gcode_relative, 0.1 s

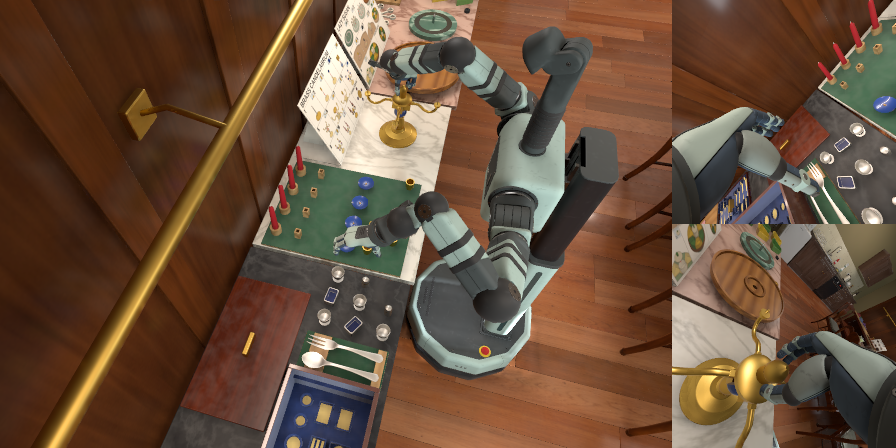R 451 -394 227, 0 0 -100, -52 -85 0, 41, tips 13 12 105, 20 66 105, 5 66 105, -8 33 55. L 424 370 354, 0 0 -100, -100 -1 0, 81, tips 13 10 103, 18 -89 104, 3 -89 105, -11 -90 102. Base. Camera 295 947 1344, 17 -53 -83, -96 -27 -2

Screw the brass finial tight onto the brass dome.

T1 G91 G1 X0.2 Y0.7 Z0.5 A-0.1 B0.2 C11.8 S41.2
